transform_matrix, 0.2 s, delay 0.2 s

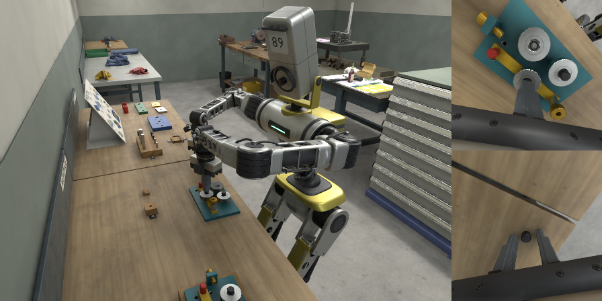R 238 -383 15, 0 0 -100, -86 -50 0, 32. L 346 -93 67, 1 -1 -100, -36 93 -1, 0. Base. Camera 745 778 690, -43 -78 -44, -87 49 0
right matrix: 0.504 -0.864 0.001 0.238 -0.864 -0.504 0.002 -0.383 -0.001 -0.002 -1.000 0.015; gripper: 0.032
left matrix: -0.931 -0.364 0.014 0.346 -0.364 0.931 -0.010 -0.093 -0.010 -0.014 -1.000 0.067; gripper: 0.000
base: 0.000 0.000 0.000

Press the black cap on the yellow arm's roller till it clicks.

right matrix: 0.504 -0.864 -0.001 0.240 -0.864 -0.504 0.003 -0.383 -0.003 -0.001 -1.000 0.014
left matrix: -0.932 -0.363 0.007 0.346 -0.363 0.932 -0.003 -0.092 -0.005 -0.005 -1.000 0.069
